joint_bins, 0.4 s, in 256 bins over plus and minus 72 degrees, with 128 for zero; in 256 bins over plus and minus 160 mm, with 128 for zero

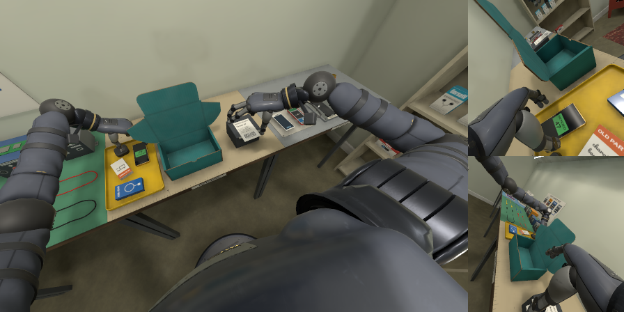R joints -11 73 15 129 103 -48 -28, 420 -241 199, 22 31 -93, 53 76 38, 96, tips 15 -12 123, 23 106 124, 6 106 125, -10 40 66, -21 39 60. L joints 64 17 -41 45 80 -88 -76, 648 143 70, 0 -1 -100, 3 100 -1, 71, tips 14 -4 125, 24 -90 126, 6 -89 125, -10 -41 66, -22 -39 60. Torso joints 669. Base. Camera 113 -33 568, 49 -26 -83, -47 -88 0

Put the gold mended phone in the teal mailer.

128 128 128 128 128 128 128 255 128 128 128 128 128 128 128 128 128 128 128 128 128 128 128 126 127 128 123 127 130 122 188 128 128 128 128 128 128 128 128 128 128 128 128 128 128 128 128 128 128 128
